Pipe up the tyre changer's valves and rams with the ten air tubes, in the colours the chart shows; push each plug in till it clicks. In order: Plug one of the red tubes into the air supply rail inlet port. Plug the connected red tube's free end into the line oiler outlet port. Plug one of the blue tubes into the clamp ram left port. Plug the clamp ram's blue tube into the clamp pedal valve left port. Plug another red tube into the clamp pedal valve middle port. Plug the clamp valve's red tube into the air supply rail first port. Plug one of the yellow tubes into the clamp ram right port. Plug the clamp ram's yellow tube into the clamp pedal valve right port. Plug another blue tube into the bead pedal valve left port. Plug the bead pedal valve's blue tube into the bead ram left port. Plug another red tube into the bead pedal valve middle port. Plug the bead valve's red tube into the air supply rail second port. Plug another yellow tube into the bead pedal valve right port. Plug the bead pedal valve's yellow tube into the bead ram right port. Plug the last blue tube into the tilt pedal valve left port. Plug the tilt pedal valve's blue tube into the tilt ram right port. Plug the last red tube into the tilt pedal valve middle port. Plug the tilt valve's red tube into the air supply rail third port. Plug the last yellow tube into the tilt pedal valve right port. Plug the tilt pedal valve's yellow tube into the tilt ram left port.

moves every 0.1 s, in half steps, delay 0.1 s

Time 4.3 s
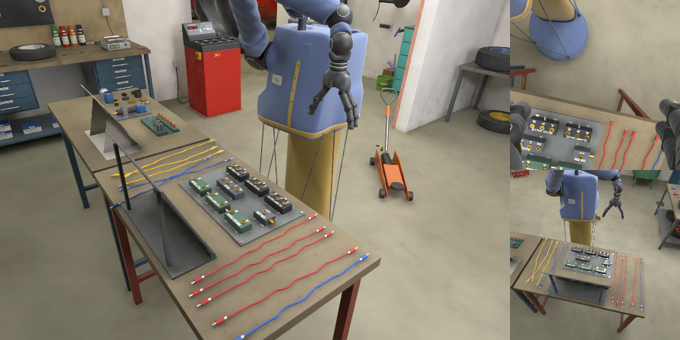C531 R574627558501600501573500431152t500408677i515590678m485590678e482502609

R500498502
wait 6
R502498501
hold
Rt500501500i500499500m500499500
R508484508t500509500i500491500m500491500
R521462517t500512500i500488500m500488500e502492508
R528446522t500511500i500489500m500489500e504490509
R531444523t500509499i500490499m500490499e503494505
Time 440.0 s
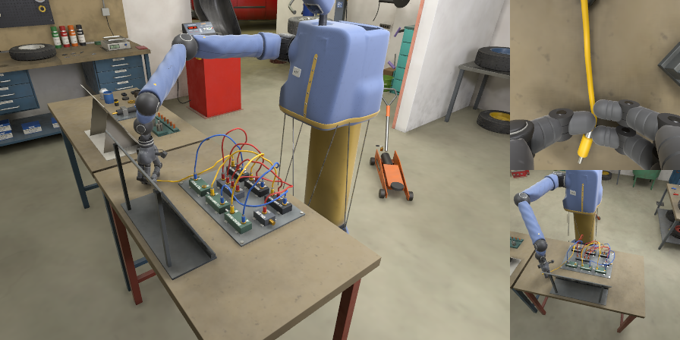C531 R390711573500600500471500404000t500489659i515507660m485507659e422586672

R502472501
R504456501
R504448501e505474497
R502460500e508480490
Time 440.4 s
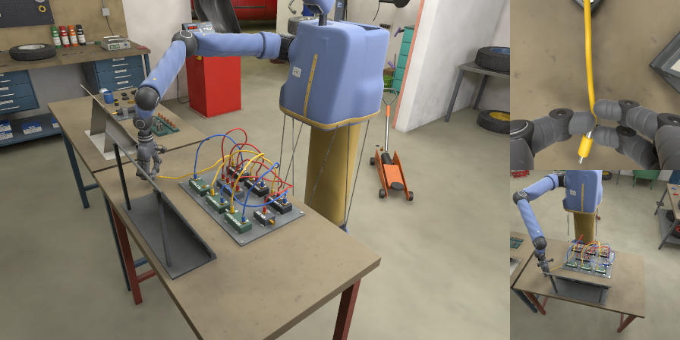C531 R390704573500600500471500404000t500489659i515507661m485508659e422583673

hold
hold
hold
hold
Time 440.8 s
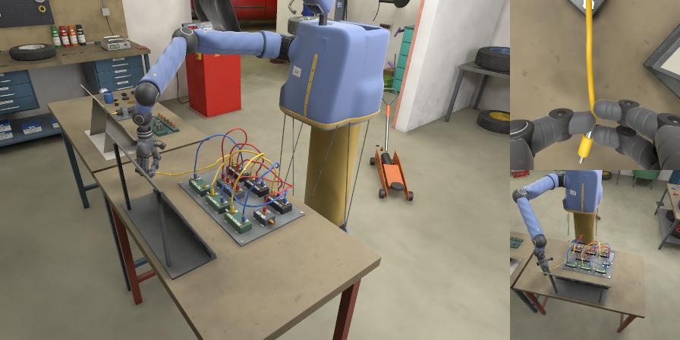C531 R390701573500600500471500404000t500489659i515507661m485508659e422580673

R504496501
R508478500500500498500
R516450500498500490500
R524416498496500483500
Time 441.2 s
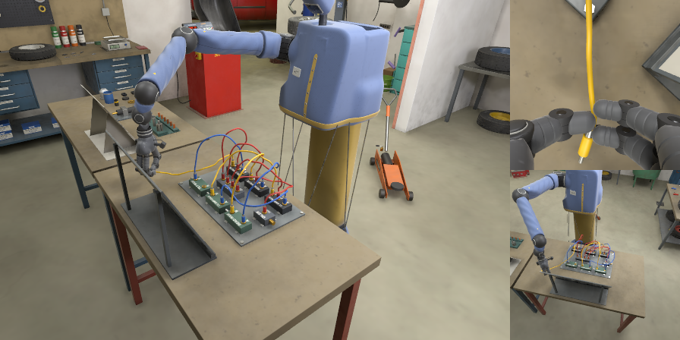C531 R391699573502600500471500404000t500489659i515507661m485508659e422579673

R531394500494500477500t500511493i500490494m500494496e507444511
R534380498493498473500t500513491i500488493m500492495e512436507
R536372497493498471500t500515490i500487492m500491494e516436504
R546382493491498465500t500517489i500485491m500489493e516446500
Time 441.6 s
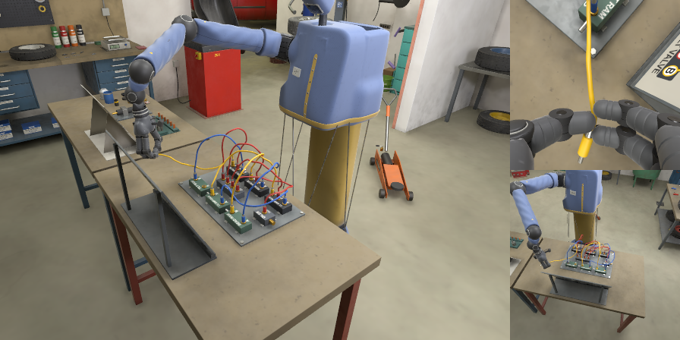C531 R398676573519598495472500404000t500489659i515507661m485508659e423567678

R559392481490498459500t500518487i500483490m500488492e518458491
R577420468488498453500t500520486i500482489m500486492e512490483
R594456454487498448500e502532475
R601496442487498448500m500487492
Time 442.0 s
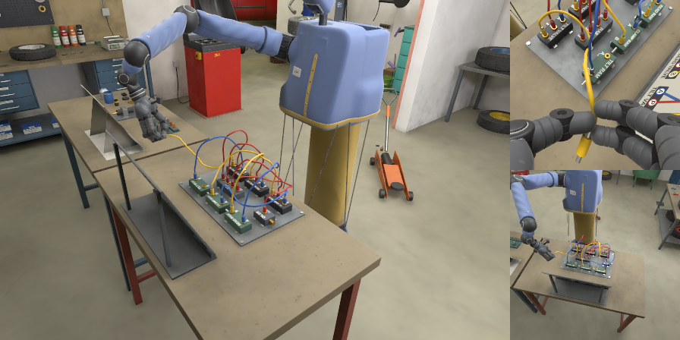C531 R412656568546588487473500404000t500490659i515508661m485507659e425557679

R602526437487500450500i500481489
R604548437486500452500m500487491
R601558442487500456500
R600566446489500464500t500520485
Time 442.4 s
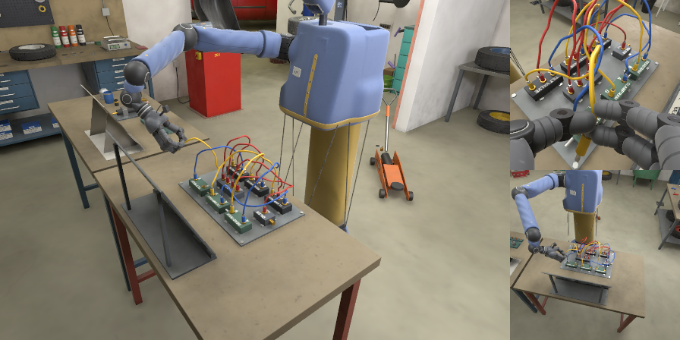C531 R433662554573565481474501403000t500490659i515508661m485506659e423576674

R595574452490500469500t500519486i500482489m500487492
R585578460492500477500t500517488i500484490m500489493
R571574472495502487500i500484491m500490494
R555562482497502495500m500489493
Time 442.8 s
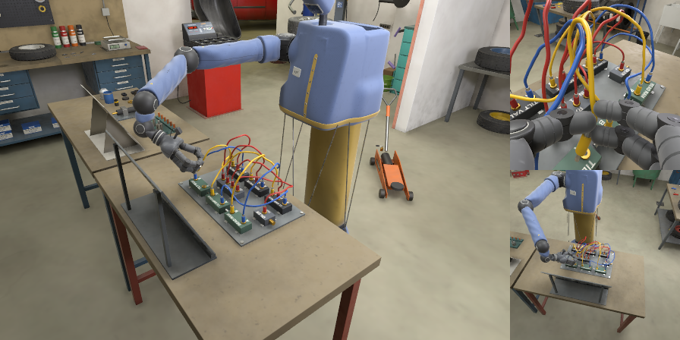C531 R450675546584550478475501403000t500490659i515508661m485506659e423600669

R541548490i500483490e504542493
R529530493t500518487
R514514497
Rt500516489i500485491m500491494
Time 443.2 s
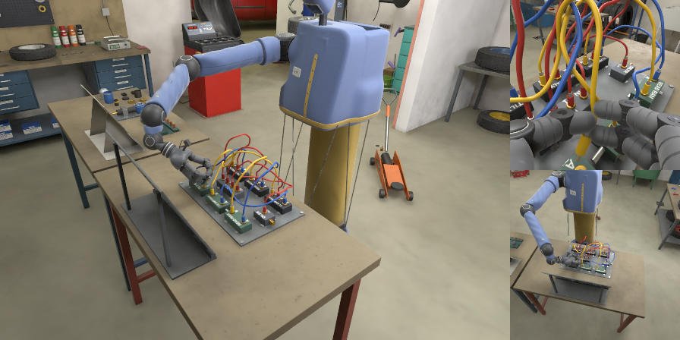C531 R459685543585547477474500403000t500490659i515508661m485506659e424610669

R504498501t500512492i500488494m500493496
Rt500510494i500490495m500495497
hold
R504498499500500500500
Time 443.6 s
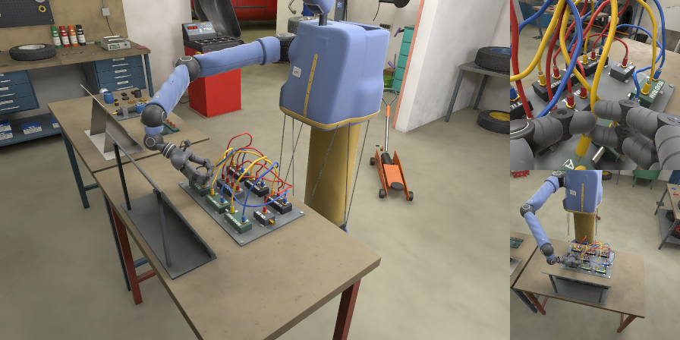C531 R459686543585547477474500403000t500489659i515508661m485506659e424611669

hold
hold
hold
hold
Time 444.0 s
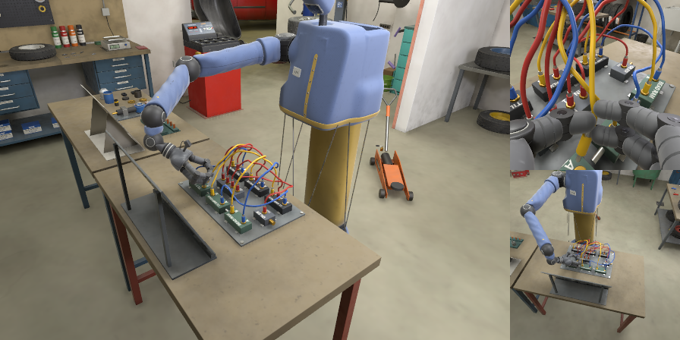C531 R459686543585547477474500403000t500489659i515508661m485507659e424611668

hold
hold
hold
R493504498
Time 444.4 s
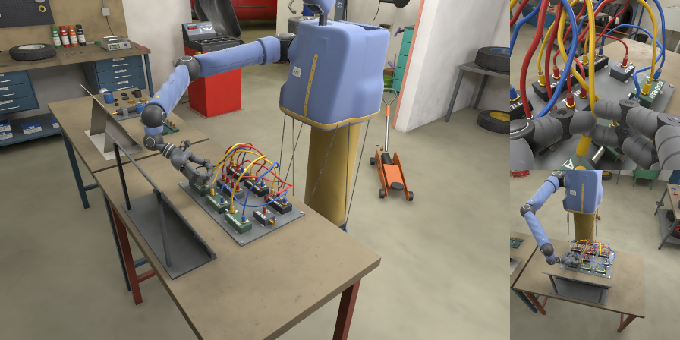C531 R459686543585547477474500403000t500489659i515508661m485507659e424611669

R484510496
R489512497t500511492i500489494
R500510498t500513491i500487493m500493495
Rt500515490i500486492m500491495
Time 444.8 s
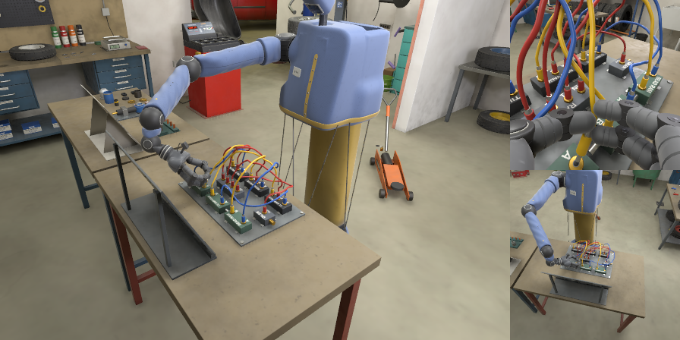C531 R456688542585547477474500403000t500489659i515508661m485507659e425610666

Rt500517488i500484491m500489493
R502498501t500519486i500483489m500488492
Rt500520485i500481488m500486491
hold
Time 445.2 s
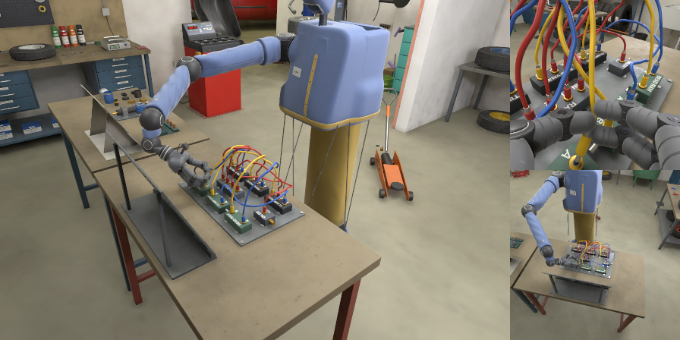C531 R457688542585547477474500403000t500490659i515508661m485506659e425611666

R502502501t500520485
R503506503
R505508503
R504506501
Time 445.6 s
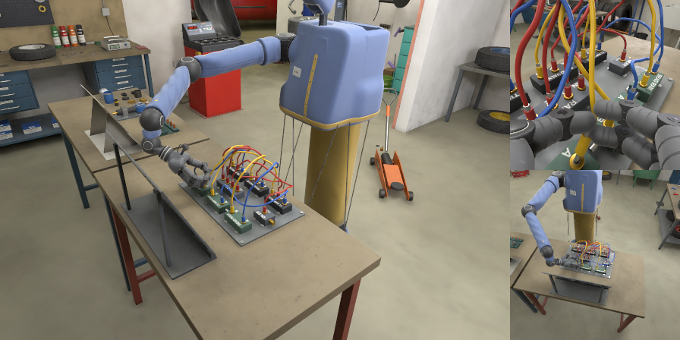C531 R456690542585547477474500403000t500490659i515508661m485506659e425611666

R504506501
R504508501
R501508506
R496504509
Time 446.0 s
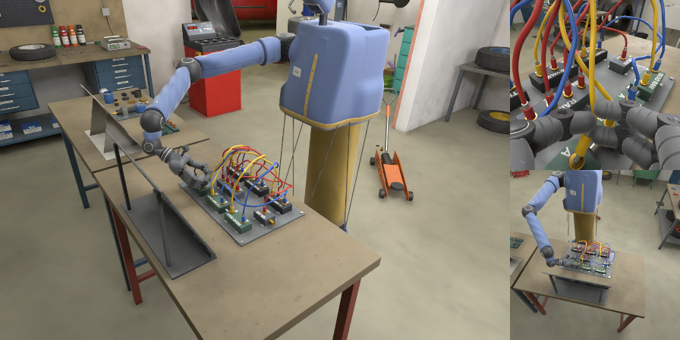C531 R457691542585547477474500403000t500490659i515508661m485506659e425612666

R488500517
R481498523t500518487i500482490m500488493
R476498527
R476500527
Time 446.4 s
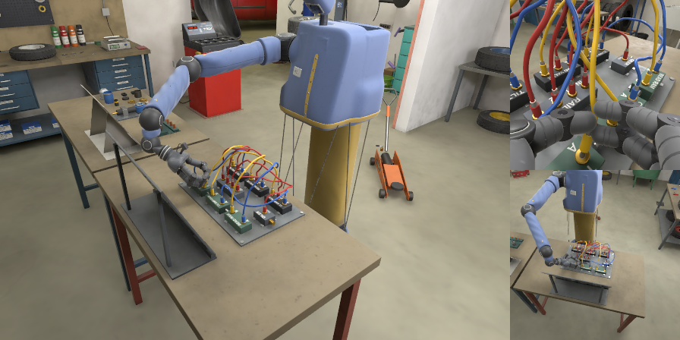C531 R455689545585547477474500403000t500490659i515508661m485508660e424611668

R484504518t500519486i500482489m500485490
R494508510i500481489m500484489
R501508504t500520485
Rm500483488
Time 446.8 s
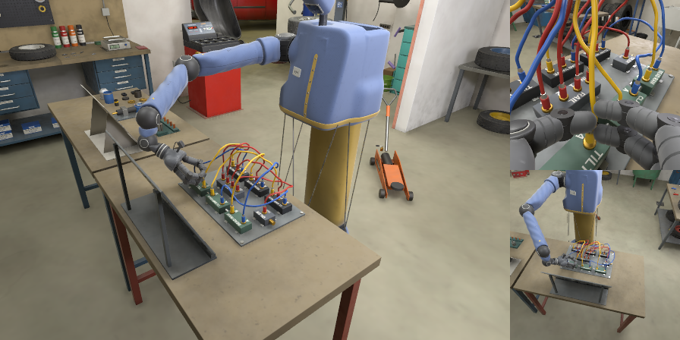C531 R451689547585547477474499403000t500490659i515508661m485509662e423610671

Ri500480488
hold
hold
R504512507
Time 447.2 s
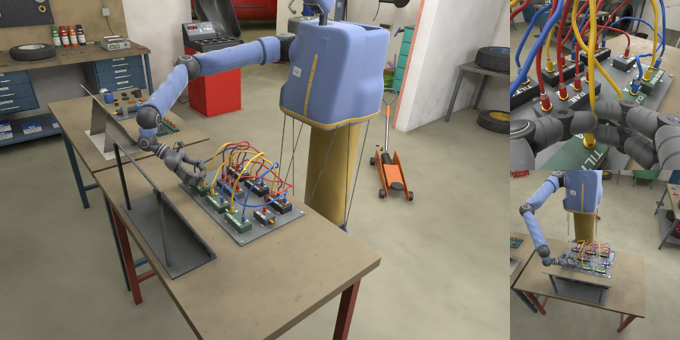C531 R451689547585547477474499403000t500490659i515508661m485509661e423610670

R506520509
R506524507
R504526507
R503524505
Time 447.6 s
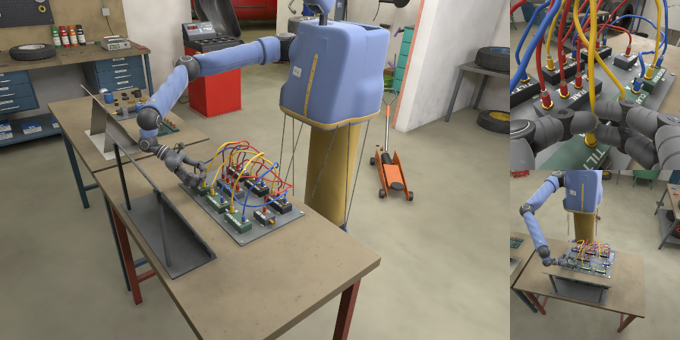C531 R452691548585547477474499403000t500490659i515508661m485510661e423611670

R506526507
hold
hold
R506518507t500518487i500483490m500484490
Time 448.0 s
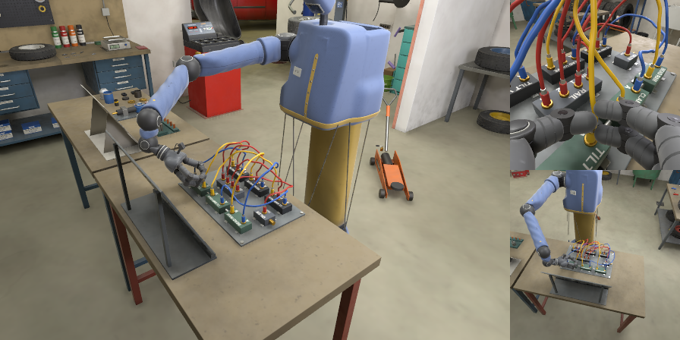C531 R452691548585548477474499403000t500490659i515508661m485510661e423611670

R506510507t500507493i500493495m500493494
R506506507t500495499i500506499m500504498
R504502507t500490500i500510500m500507499
R496494507t500489501i500512501m500508500
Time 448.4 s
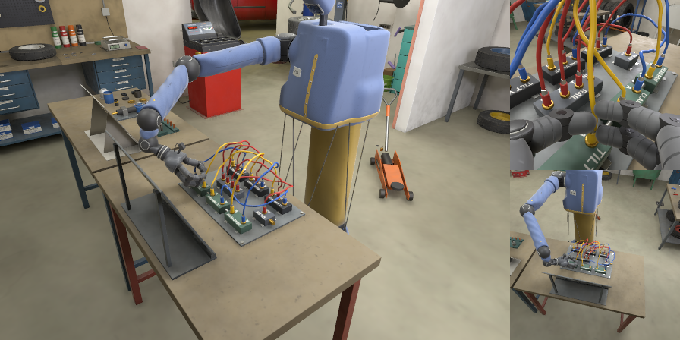C531 R452691548585548477474500403000t500490658i515508659m485512660e423611670

R489486507t500490501i500510501
R485476508t500493500i500504500m500502500
R484472510t500495500i500499500
R487458514i500498500
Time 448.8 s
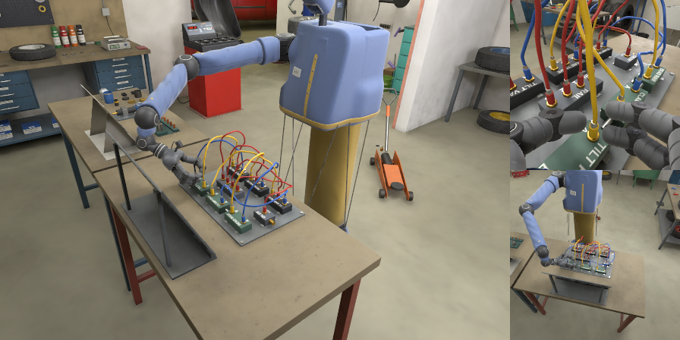C531 R449689549585547477474500403018t500479658i515520660m485519660e422609671

R490450517
R495464512t500499501
R501486504t500500501
Rt500501501
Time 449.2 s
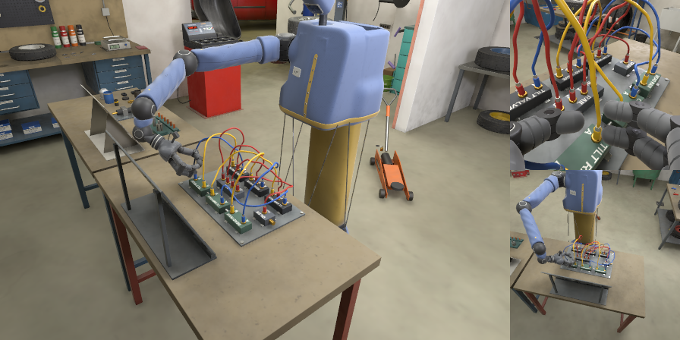C531 R447681552585547477474500403019t500477659i515518660m485519660e420605674

Rt500502500
R504498501t500502500
Rt500502500
Rt500502500
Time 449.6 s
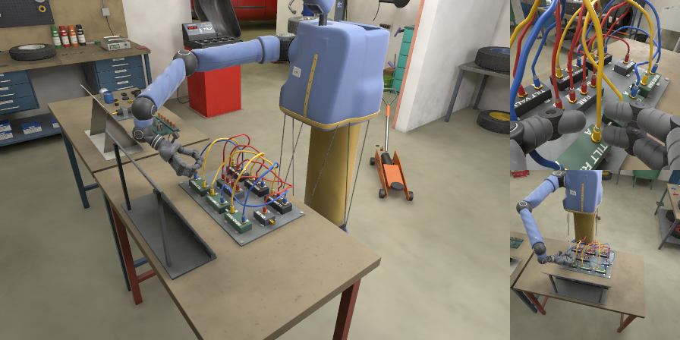C531 R446681551585547477474500403017t500479659i515518660m485519660e421605674

hold
R504500501
hold
R504498501
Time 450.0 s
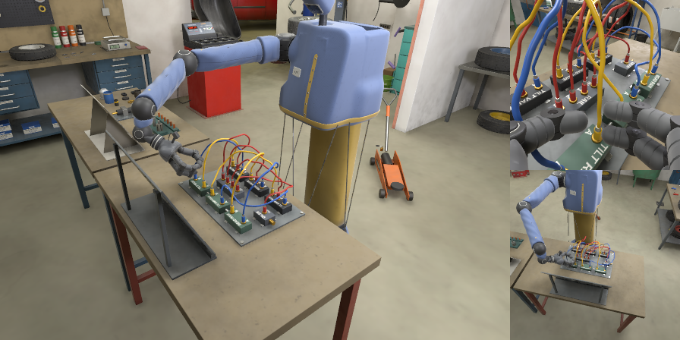C531 R447682552585547477474500403015t500481659i515518660m485519660e420605674

hold
R495486503t500490499i500509500m500508500
R480464509501500504500t500480499i500516500m500516500
R463440516501500506500t500478499
R452420522504502507500t500482499i500510500
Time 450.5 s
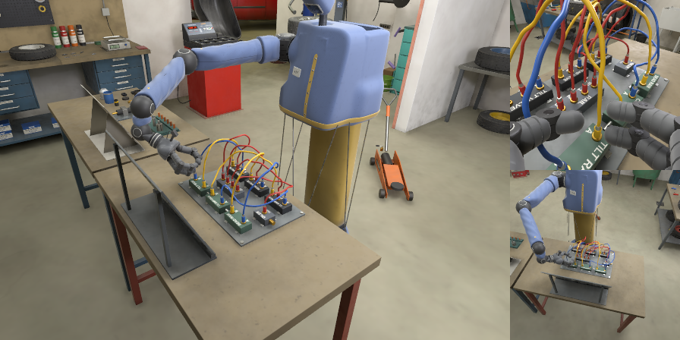C531 R444679552585548477474500403029t500473658i515525660m485524660e420602675

R449410527506502509500t500497501e504408501
R451402533509502510500t500504501
R453402534511504510500
R455402536511504510500t500504500
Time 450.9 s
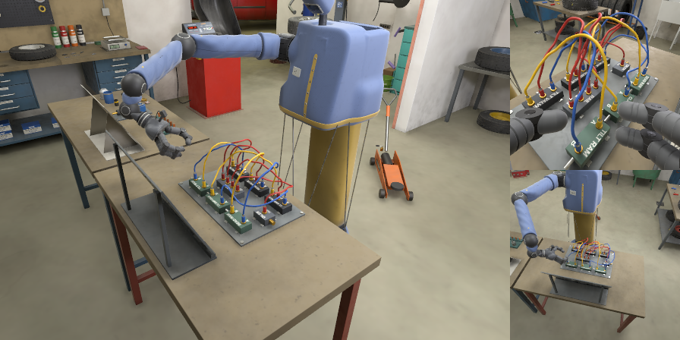C531 R432660558581554478472502404052t500460659i515534660m485534660e419584678

R458402537511504510500
R460402539511504510500
R464410538510504508500
R469420532510504508500e532414494
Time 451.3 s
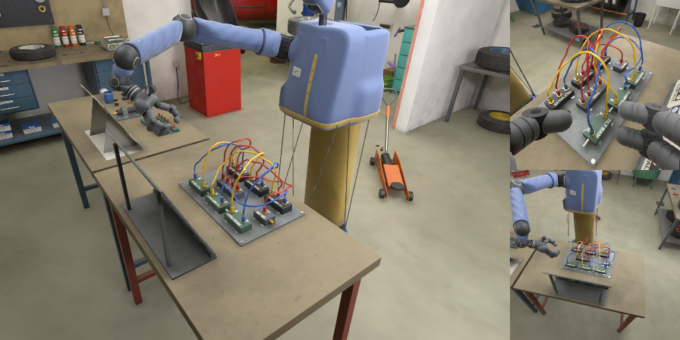C531 R423642565577560478468506405048t500464659i515534660m485534660e422564681

R481444521508502506500e526434496
R494474510
hold
hold
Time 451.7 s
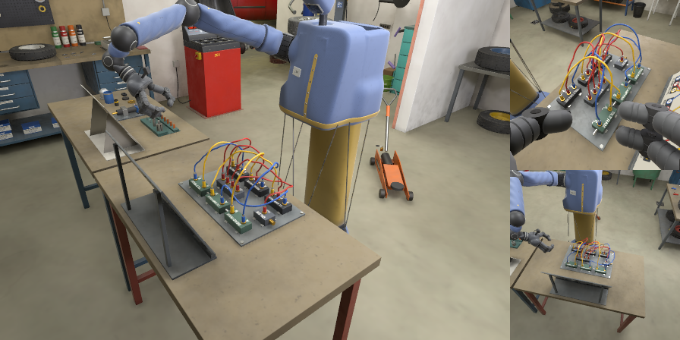C531 R416627571573565480466510407048t500464659i515535660m485534660e426550683

hold
hold
hold
R508498500
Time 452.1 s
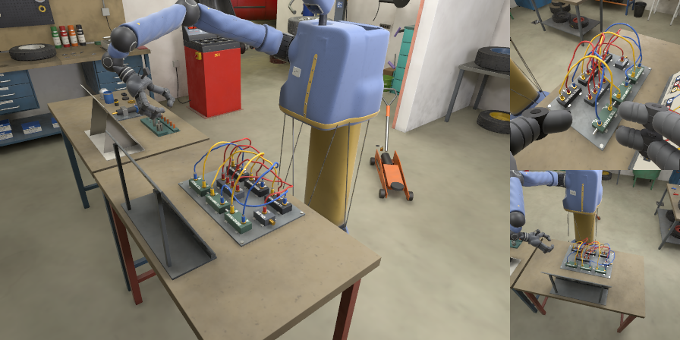C531 R416628571573565480466510407048t500464659i515535660m485534660e426550683

hold
hold
hold
hold
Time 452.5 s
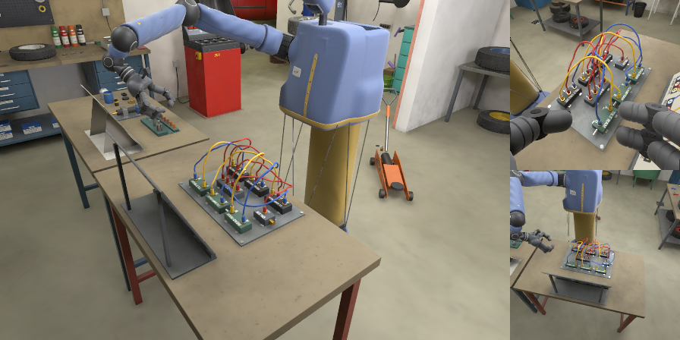C531 R416628571573565480466510407048t500464659i515535660m485534660e426550683

hold
hold
hold
hold
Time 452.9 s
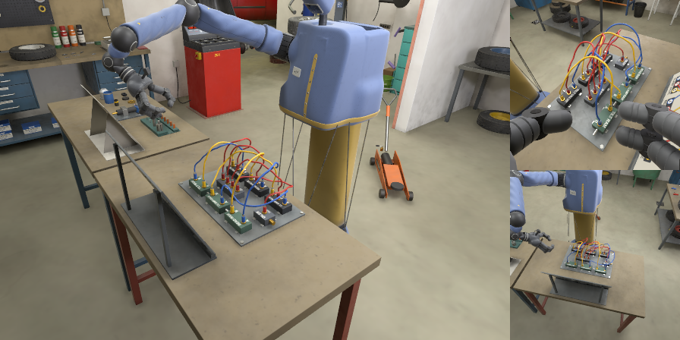C531 R416628571573565480466510407048t500464659i515535660m485534660e426550683

hold
hold
hold
hold
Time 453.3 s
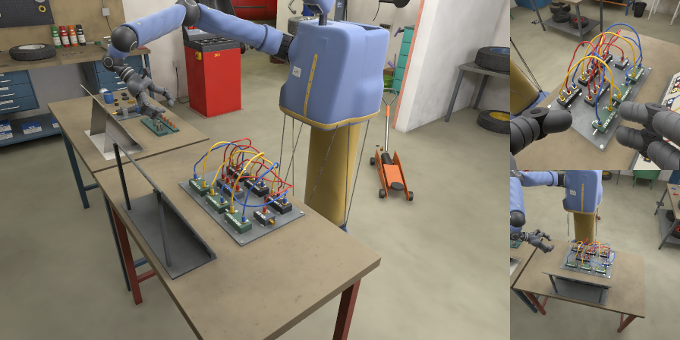C531 R416628571573565480466510407048t500464659i515535660m485534660e426550683

done
